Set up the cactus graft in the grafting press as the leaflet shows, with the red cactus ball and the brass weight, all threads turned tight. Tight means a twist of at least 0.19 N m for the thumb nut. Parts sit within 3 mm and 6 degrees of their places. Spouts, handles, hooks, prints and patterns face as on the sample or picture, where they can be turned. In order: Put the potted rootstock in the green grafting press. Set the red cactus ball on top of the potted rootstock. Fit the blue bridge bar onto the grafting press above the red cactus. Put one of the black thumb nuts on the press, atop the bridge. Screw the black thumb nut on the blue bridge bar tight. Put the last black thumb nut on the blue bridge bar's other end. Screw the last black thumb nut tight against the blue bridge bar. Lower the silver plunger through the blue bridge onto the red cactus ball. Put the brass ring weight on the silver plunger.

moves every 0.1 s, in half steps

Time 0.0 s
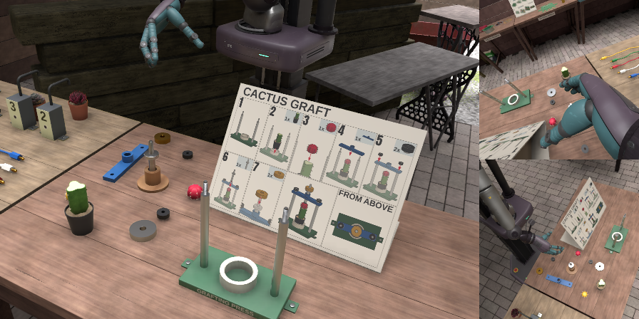C532 R470581498550566444418515445096t515488623i521606624m504606625r487607622l472604602e509475575

R500500503
B502503502
B508512506
B516523512
R504500493 B524535517
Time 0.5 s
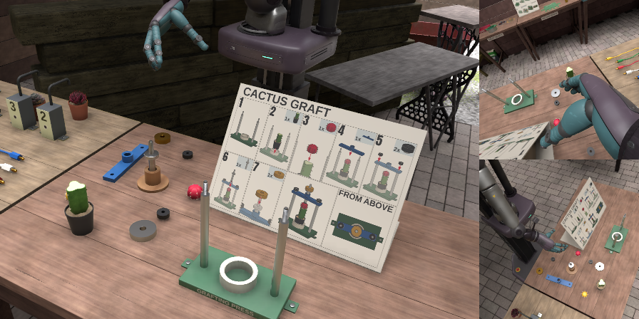C532 R474581491551566445419515443096t515488623i521606624m504606625r487607622l472604602e511475570

B529544522
B533550525
R502500499 B534553527
B534552527
B532549525
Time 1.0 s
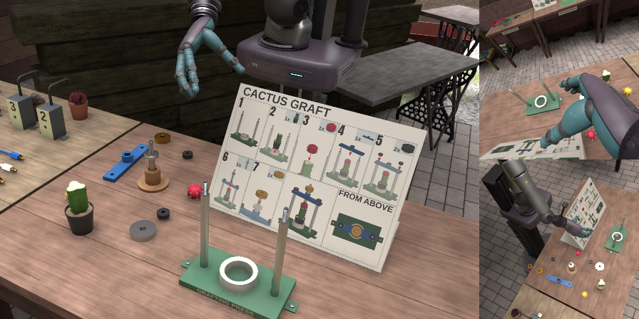C532 R497581455556566450425515436096t515488623i521606624m504606625r487607622l472604602e525475540

B529544522
B524536518
B517525513
B509513507
hold
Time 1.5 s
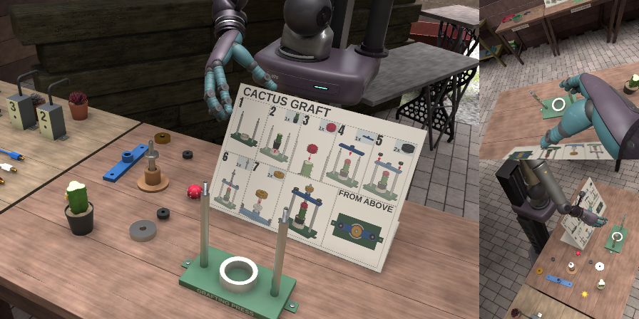C532 R510581438558566453428515432096t515488623i521606624m504606625r487607622l472604602e536475521

hold
hold
hold
hold
hold
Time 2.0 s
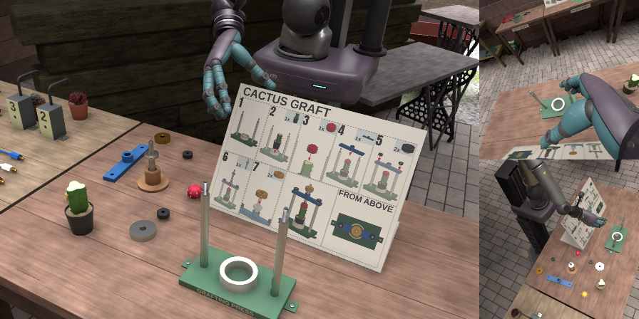C532 R510581439558566453428515432096t515488623i521606624m504606625r487607622l472604602e536475521

hold
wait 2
Ri501500500r500492501l500499501
Ri502500500m501500500r500462496l502480507
Rm502500500r502437471l505448498
Ri502500500m502500500r502447450l507438471
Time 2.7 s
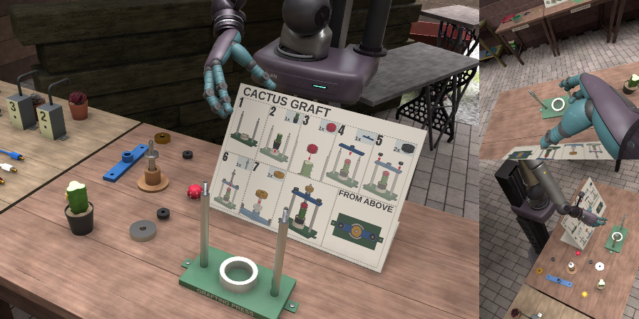C532 R510581439558566453428515432096t515488623i523605624m505606625r487565615l474579609e536475521

Rr502475452l505460452
Rr501496474l502487464
Rl500500483
Rr500500498
R492504503500504500500t500511501i500492501m500489500r500500498l500501497
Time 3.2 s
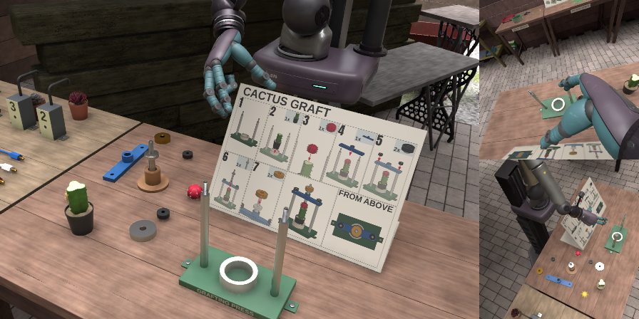C532 R510581439558566453428515432096t515488623i524605624m506606625r490540568l478538561e536475521

R482514505500510500500
R464528508499522503500t500507501i500493501m500495500
R445542511498532504500t500503500i500498500m500499500
R431554513499540506500t500501500i500498500m500499500
R422562517499546506500
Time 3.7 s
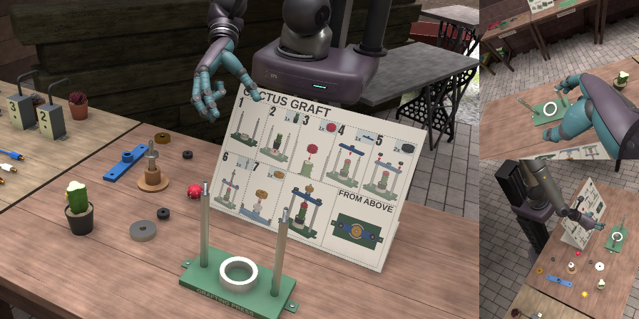C532 R502586439550567444419513443083t515499624i524596626m506597625r490540566l478539560e531476517

R419564517499548506500t500499500
R418566518499550506500t500499500
R416566516499550506500
R415566517499550506500
R415566517500550507500
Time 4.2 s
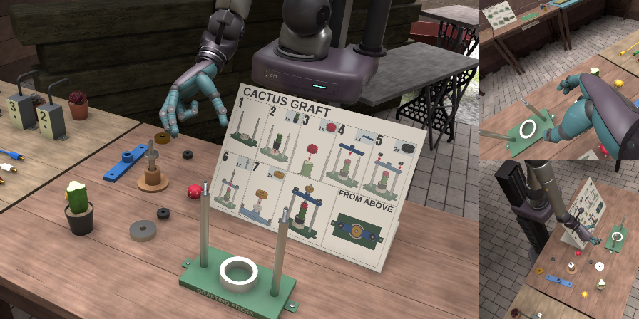C532 R485599441527567431405510472083t515498624i524595626m506596625r490540566l478539560e519481505

R415566517500550507500
R416566516500550507500
R418566515499552506500
R417566513499552506500
R419566512497552507500
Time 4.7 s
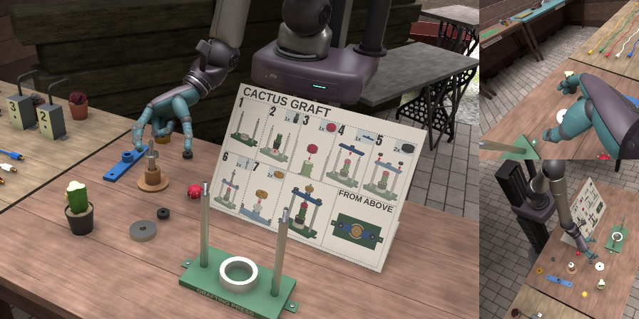C532 R469611443503568426400507502083t515498624i524595626m506596625r490540566l478539560e511492488

R419566512498550508500
R419564512498550508500e482576418
R419564512499550506500e487576424
R419564512499550506500
R419566512499550506500
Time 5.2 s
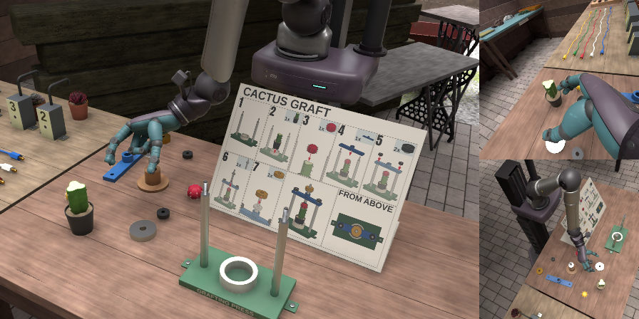C532 R450626446473566430408503539083t515498624i524595626m506596625r490540566l478539560e506507472

R422564510499548506500
R429558510499544506500
R440548507498538504500
R458534507499528503500
R476520504
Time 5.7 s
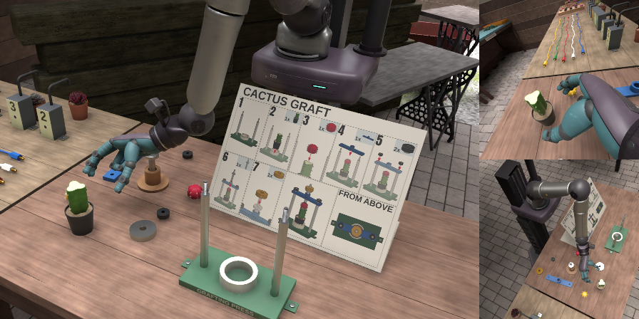C532 R435637447452564440422500563083t515498624i524595626m506596625r490540566l478539560e504521463

hold
R497502502
hold
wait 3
R501496504
hold
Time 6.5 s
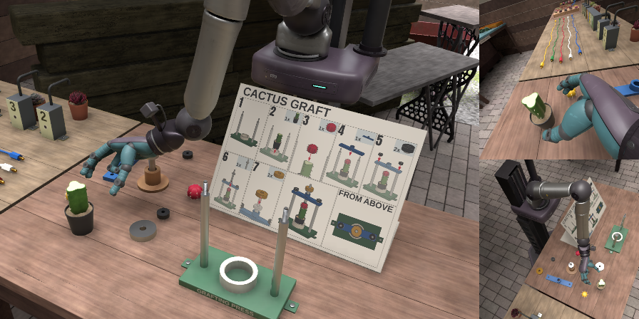C532 R434638448450564442424500565083t515498624i524595626m506596625r490540566l478539560e504522462

hold
hold
hold
R492514491
R482528481
R471544469
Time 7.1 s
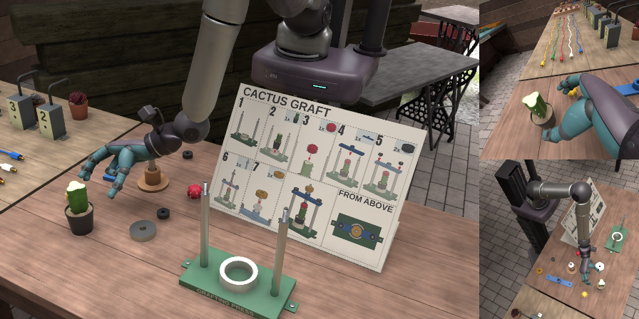C532 R432640446450564442424500565083t515498624i524595626m506596625r490540566l478539560e503524462

R467552462
R467552462
R470546467
R474538472
R480532477
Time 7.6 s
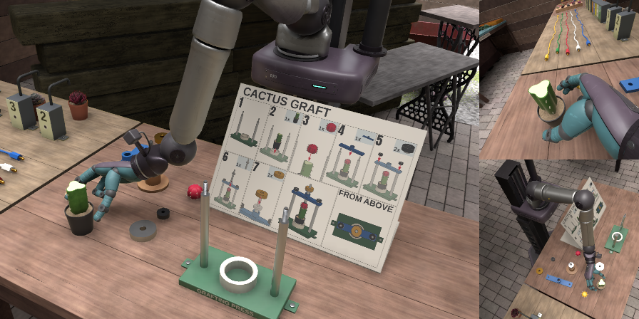C532 R426650439450564442424500565083t515498624i524595626m506596625r490540566l478539560e500535459

R487520485
R493512493
hold
hold
hold
R501498502499502498500t500506500i500495500m500494500
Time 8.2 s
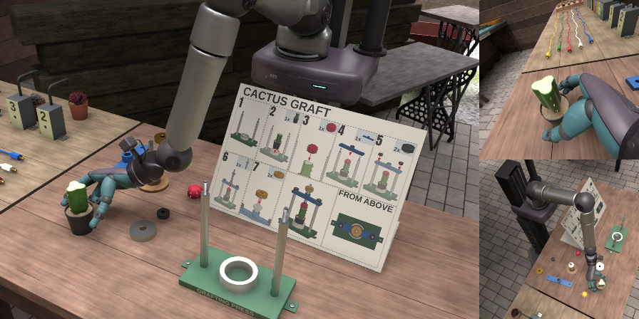C532 R425652437450564442424500565082t515498624i524595626m506596625r490540566l478539560e499538458

Rt500512500i500489500m500488500
Rt500512500i500489500m500488500
R501498502498498501500t500511500i500489500m500488500
Rt500511500i500488500m500488500
R502500503501498502500t500510500i500489500m500493500
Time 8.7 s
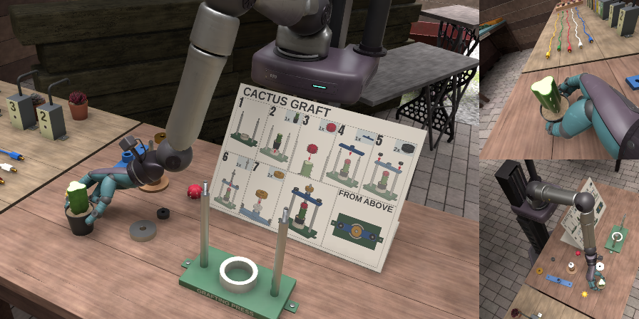C532 R425652437450564442424501565051t515512625i524579626m506578626r490540566l478539560e499538458

Rt500499500i500500499m500500499
R501498502t500506499i499499499m500499499r500501499l501500499
R501498502500500500500t500512498i499496499m500496498r500500497l501500497
Rt500515498i499493500m500494499
Rr500500497l501500497
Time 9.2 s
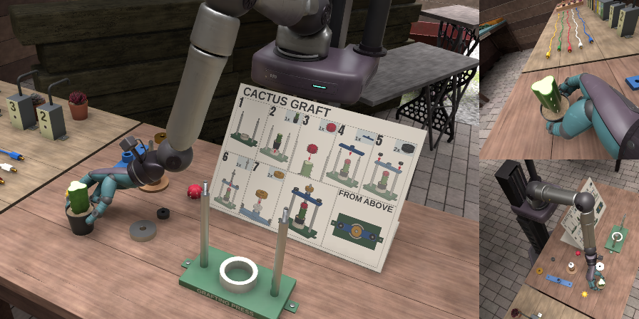C532 R425652437450564442424500565050t515514624i523579625m506578625r490540563l479539557e499538458

Rt501514498i500491499m500491498r500500497l501501497
R501496502m500491499r500500497
R501482502r500500497l500500498
R501464502t502515498i499493499r500501497l500500498
R501446502
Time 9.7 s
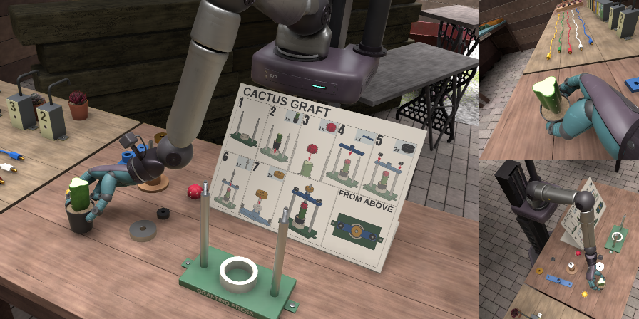C532 R425649437450564442424500565050t515513624i523578625m506577626r490540559l479540553e500536458

R507438503r500501498l500501498
R531436503
R563442503
R599454503r499501499l500501499
R625468502e569456487
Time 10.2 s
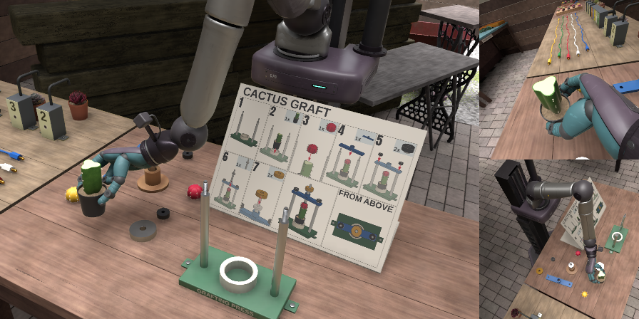C532 R435638438450564442424500565050t515513624i523578625m506577626r490541557l478541551e506524460

R639478497500498500500e575466482
R644486491i500493499r500502499
R645490481
R644494477
R642494471500498500500
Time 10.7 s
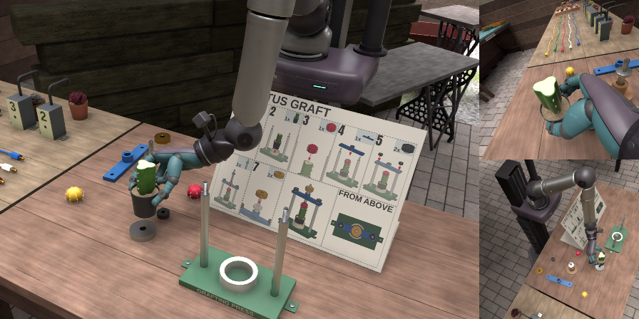C532 R463636434451564441424500565050t515513624i524578625m506577626r490543556l478542551e521519456

R642496466
R641498462
R640498460500498500500
R640500457
R640500457
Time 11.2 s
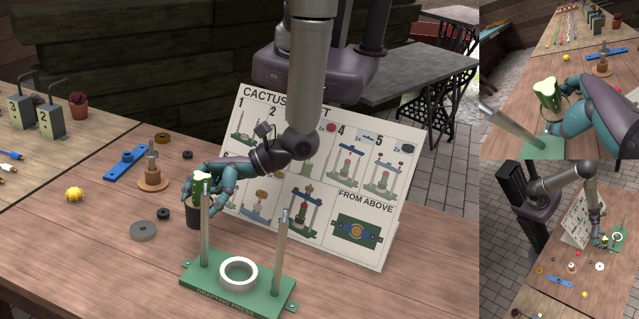C532 R488635427451564441423500564050t515513624i524578625m506577626r490543556l478542551e535518453

R639500456
R638500457500498500500
R629500458
R611500460
R573504462
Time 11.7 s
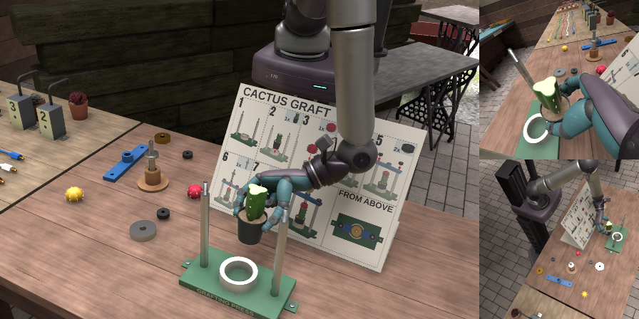C532 R517636417452564441422500563050t515513624i524578625m506577626r490543556l478542551e547521451

R535506466
R510506476
hold
hold
R498498501
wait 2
